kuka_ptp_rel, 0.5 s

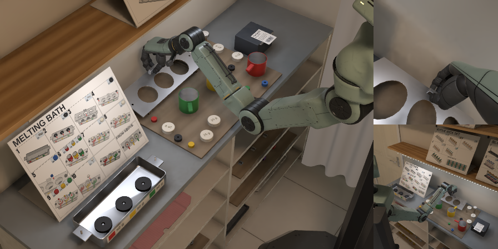R joints 42 41 82 6 -74 -7, 674 -485 80, 17 -12 -98, 81 -56 21, 6, tips 20 43 148, 30 68 149, 8 68 148, -14 48 74. Torso joints 564. Base. Camera 479 1080 1422, 3 -69 -72, -100 -4 0

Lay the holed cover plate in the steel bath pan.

PTP_REL {A1 -0.38, A2 8.13, A3 -2.37, A4 -1.64, A5 -19.98, A6 0.68}
GRIP(0.1)
SET_thumb({thumb_x 0.0, thumb_y 1.1, thumb_z -0.7})
SET_index({index_x -0.2, index_y -1.1, index_z 0.3})
SET_ring({ring_x 0.0, ring_y 1.1, ring_z -3.0})
